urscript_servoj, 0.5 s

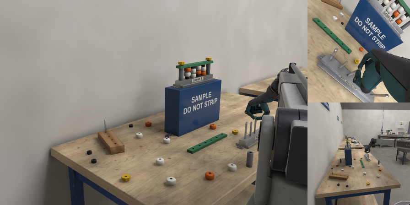R joints 79 88 284 35 -76 -76, 306 -755 92, -1 -2 -100, 99 -14 0, 0, tips 18 37 104, 20 56 104, 7 32 73, -8 29 66, -17 31 58. Torso joints 670. Base. Camera 37 550 526, 50 -82 -27, -85 -52 0
servoj([1.3766, 1.5368, 0.284, 0.6130, -1.3311, -1.3322])
rq_move(255)
set_thumb([0.018, 0.037, 0.104])
set_index([0.020, 0.056, 0.104])
set_middle([0.007, 0.032, 0.073])
set_ring([-0.008, 0.029, 0.066])
set_little([-0.017, 0.031, 0.058])
set_torso([0.670])
set_base([0.000, 0.000, 0.0000])

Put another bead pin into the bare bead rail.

servoj([1.3772, 1.5331, 0.283, 0.6137, -1.3277, -1.3347])
set_thumb([0.019, 0.040, 0.102])
set_index([0.020, 0.052, 0.101])
set_middle([0.007, 0.032, 0.074])
set_ring([-0.008, 0.029, 0.064])
set_little([-0.016, 0.031, 0.060])
